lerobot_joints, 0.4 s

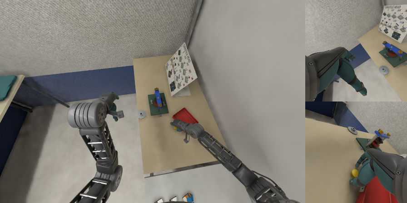R joints -14 38 -23 106 35 -40 -11, 382 -218 15, 0 0 -100, 81 59 0, 29, tips 15 16 124, 16 77 125, 7 44 67, -10 41 61. L joints 17 -7 -16 134 -13 -115 7, 451 140 380, 0 0 -100, -100 0 0, 96, tips 15 12 123, 21 -106 124, 4 -106 125, -13 -107 122. Torso joints 555. Base. Head -9 63. Camera 223 -9 849, 45 -7 -89, -15 -99 0
{"right_j1.pos": -14.1, "right_j2.pos": 38.2, "right_j3.pos": -23.0, "right_j4.pos": 106.1, "right_j5.pos": 34.8, "right_j6.pos": -40.0, "right_j7.pos": -11.4, "right_grip.pos": 30, "right_thumb_x.pos": 15.3, "right_thumb_y.pos": 15.9, "right_thumb_z.pos": 124.4, "right_index_x.pos": 15.6, "right_index_y.pos": 76.6, "right_index_z.pos": 124.9, "right_middle_x.pos": 6.6, "right_middle_y.pos": 43.8, "right_middle_z.pos": 66.8, "right_ring_x.pos": -9.9, "right_ring_y.pos": 41.1, "right_ring_z.pos": 61.4, "left_j1.pos": 16.6, "left_j2.pos": -7.0, "left_j3.pos": -15.5, "left_j4.pos": 134.3, "left_j5.pos": -13.0, "left_j6.pos": -115.5, "left_j7.pos": 6.7, "left_grip.pos": 100, "left_thumb_x.pos": 15.1, "left_thumb_y.pos": 12.0, "left_thumb_z.pos": 123.1, "left_index_x.pos": 21.1, "left_index_y.pos": -105.7, "left_index_z.pos": 124.2, "left_middle_x.pos": 4.0, "left_middle_y.pos": -106.2, "left_middle_z.pos": 125.3, "left_ring_x.pos": -12.5, "left_ring_y.pos": -106.9, "left_ring_z.pos": 121.5, "t1.pos": 554.5, "forward.pos": 0.0, "left.pos": 0.0, "turn_left.pos": 0.0, "pan.pos": -8.6, "tilt.pos": 62.9}

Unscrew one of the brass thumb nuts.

{"right_j1.pos": -15.2, "right_j2.pos": 39.9, "right_j3.pos": -20.9, "right_j4.pos": 111.7, "right_j5.pos": 34.4, "right_j6.pos": -43.8, "right_j7.pos": -8.6, "right_grip.pos": 26, "right_thumb_x.pos": 14.7, "right_thumb_y.pos": 18.5, "right_thumb_z.pos": 124.6, "right_index_x.pos": 15.1, "right_index_y.pos": 75.2, "right_index_z.pos": 125.4, "right_middle_x.pos": 6.6, "right_middle_y.pos": 43.8, "right_middle_z.pos": 72.9, "right_ring_x.pos": -9.9, "right_ring_y.pos": 40.6, "right_ring_z.pos": 65.2, "left_j1.pos": 16.6, "left_j2.pos": -7.0, "left_j3.pos": -15.5, "left_j4.pos": 134.3, "left_j5.pos": -13.0, "left_j6.pos": -115.5, "left_j7.pos": 6.7, "left_grip.pos": 100, "left_thumb_x.pos": 15.1, "left_thumb_y.pos": 12.0, "left_thumb_z.pos": 123.1, "left_index_x.pos": 21.1, "left_index_y.pos": -105.7, "left_index_z.pos": 124.2, "left_middle_x.pos": 4.0, "left_middle_y.pos": -106.2, "left_middle_z.pos": 125.3, "left_ring_x.pos": -12.6, "left_ring_y.pos": -106.9, "left_ring_z.pos": 121.5, "t1.pos": 554.6, "forward.pos": -0.1, "left.pos": 0.0, "turn_left.pos": 0.0, "pan.pos": -8.6, "tilt.pos": 62.8}
